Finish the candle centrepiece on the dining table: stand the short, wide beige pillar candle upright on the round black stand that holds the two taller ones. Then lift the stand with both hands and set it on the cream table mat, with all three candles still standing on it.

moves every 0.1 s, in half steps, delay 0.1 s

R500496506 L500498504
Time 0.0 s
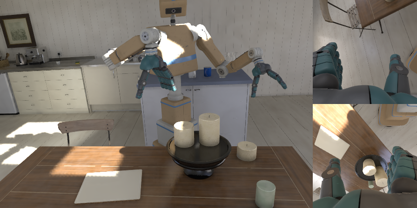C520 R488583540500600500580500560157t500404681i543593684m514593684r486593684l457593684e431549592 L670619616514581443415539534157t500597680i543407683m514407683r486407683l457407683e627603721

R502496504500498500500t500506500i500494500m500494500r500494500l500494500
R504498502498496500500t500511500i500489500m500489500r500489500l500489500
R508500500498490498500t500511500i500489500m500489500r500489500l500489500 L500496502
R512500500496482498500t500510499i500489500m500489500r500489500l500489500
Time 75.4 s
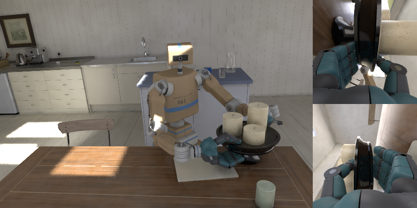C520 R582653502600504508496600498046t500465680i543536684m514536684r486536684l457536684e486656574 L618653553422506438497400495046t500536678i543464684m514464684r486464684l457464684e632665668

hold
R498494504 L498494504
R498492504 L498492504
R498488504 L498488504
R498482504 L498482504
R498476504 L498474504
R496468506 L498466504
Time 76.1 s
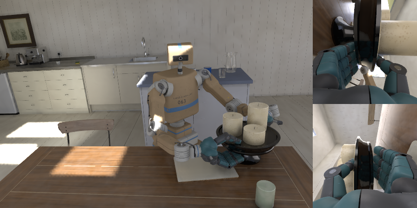C520 R582653501600504508496600499046t500465680i543537684m514537684r486537684l457537684e485656574 L618653553422506437497400495046t500535678i543463684m514463684r486463684l457463684e632665668

R494460506 L496458506
R492452508 L492452508
R486450506 L486454506
R476456502498502496500 L480460500494502500500
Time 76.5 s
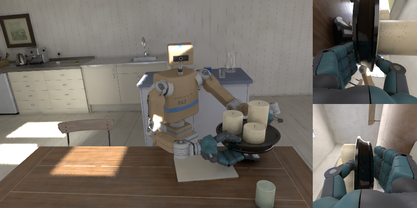C520 R581648501600505508495600499045t500466680i543537684m514537684r486537684l457537684e483655574 L617647553422507438497400494046t500533678i543462684m514462684r486462684l457462684e633664668

R466464501 L472468497496504500500
R456472499500504496500 L464474495496504500500
R448476497500504496500 L456478493496504500500
R440480497500506496500t500524492m500485497r500485497l500485497 L450482491496504502500
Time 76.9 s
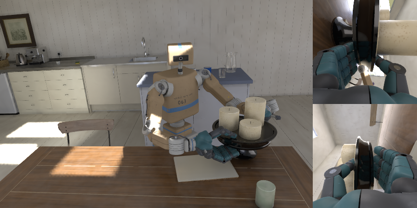C520 R575644500600505506495600499045t500466680i543537684m514537684r486537684l457537684e477654574 L612643551421506439496400494046t500533678i543462684m514462684r486462684l457462684e631662665

R434482497500506496500 L446484489496504500500
R430484495500506496500 L442486487496506500500
R430484493498506496500 L440484487496506500500
R430488495500506496500 L440488487496506500500
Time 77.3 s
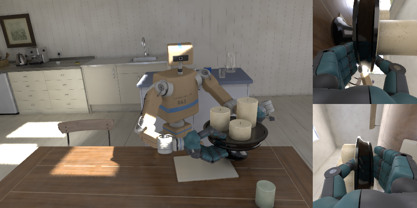C520 R559642498600505501495600499046t500466680i543537684m514537684r486537684l457537684e463651576 L598642547418506443497400494046t500533678i543462684m514462684r486462684l457462684e623662660

R430488497500506496500 L440488489496506500500
R428488495500506496500 L440488487496506500500
R428486495500506496500 L440488487496506502500
R430488495498506496500 L440490487496506502500
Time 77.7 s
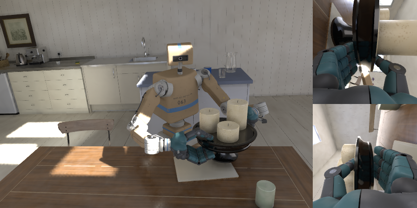C520 R543642495600505497495600499046t500466680i543537684m514537684r486537684l457537684e453648579 L585641543415506447496400495046t500533678i543462684m514462684r486461684l457462684e616660655

R432490497498506496500 L442490489496506500500
R432490497500506496500 L442490491496506500500
R438492499500506496500 L446492493496506500500
R446494499 L454494493
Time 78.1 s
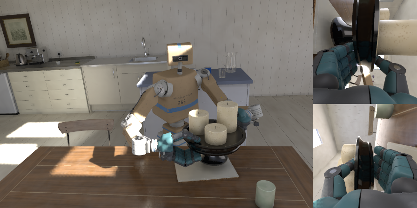C520 R530642494600505493495600500046t500466680i543537684m514537684r486537684l457537684e447646581 L574642539413506451496400495046t500533678i543462684m514462684r486461684l457462684e611658652

R454494501498504496500 L462494495496504502500
R460494501498504496500 L466496499496504502500
R464498503500504496500 L470498501496504500500
R470500503 L474500502
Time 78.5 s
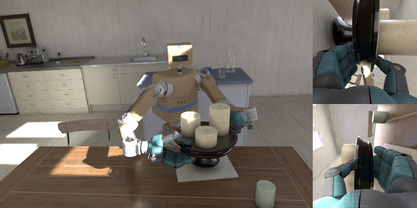C520 R519644492599505489495600500046t500466680i543537684m514537684r486537684l457537684e442643584 L564643536411506454496400495046t500533678i543462684m514461684r486461684l457462684e606654648

R476504504 L480504504
R484506506498502496500 L486506508496502502500
R492504508 L494506510
R494500506 L496502510
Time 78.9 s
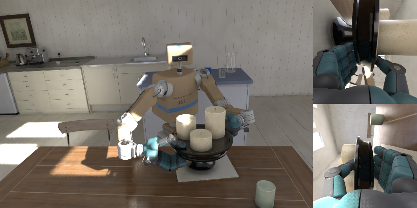C520 R514647491599504488496600499046t500466680i543537684m514537684r486537684l457537684e441644584 L560647535411506455496400495046t500533678i543462684m514461684r486461684l457462684e604654647

R496498506 L496500510
R496498506 L496500510
R498498508 L498500512
R498496508 L498498512
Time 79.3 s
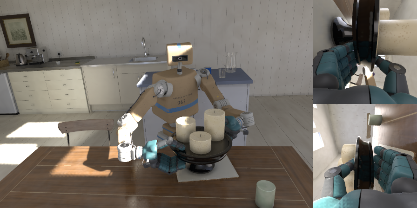C520 R514650491599504488495600499046t500466680i543537684m514538684r486537684l457537684e442645584 L559650535411506455496400495046t500533678i543462684m514461684r486461684l457462684e603654648

R498496508 L498498512
R498496506 L498496510
R498496506 L500498510
R500496506 L500498510
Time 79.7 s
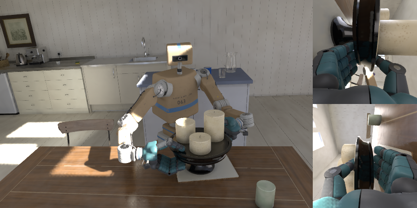C520 R514652491599504488496600499046t500466680i543537684m514537684r486537684l457537684e443646584 L559651535411506455496400496046t500533679i543462684m514462684r486462684l457462684e603654648

hold
R498496506
hold
Lt500480493i500515497m500515497r500515497
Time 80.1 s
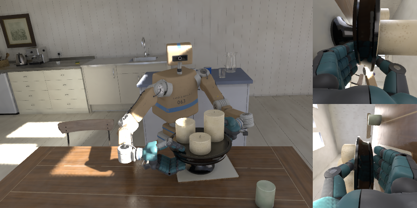C520 R514652492599504488496600499045t500466680i543537684m514537684r486537684l457537684e443646584 L559651535411506455496400496046t500534679i543462684m514462684r486462684l457462684e603654647

R502490506500500500500 L502490508500500500500
hold
hold
hold
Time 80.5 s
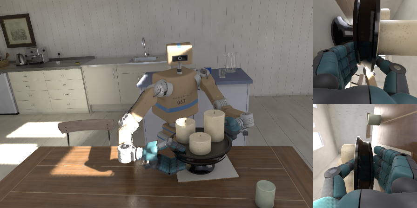C520 R514652491599504488496600499045t500466680i543537684m514537684r486537684l457537684e443646584 L559651535411506455495400496046t500534678i543462684m514462684r486462684l457462684e603654647

R502494506t500521494i500489498m500487497r500488497l500488497 L500496508t500483494i500512497m500512497r500512497l500513497
Rt500509498i500495499m500495499r500495499l500495499 Lt500493498i500505499m500505499r500505499l500505499
Rt500499500i500501500m500501500r500501500l500501500 Lt500501500i500499500m500499500r500499500l500499500
Rt500499500
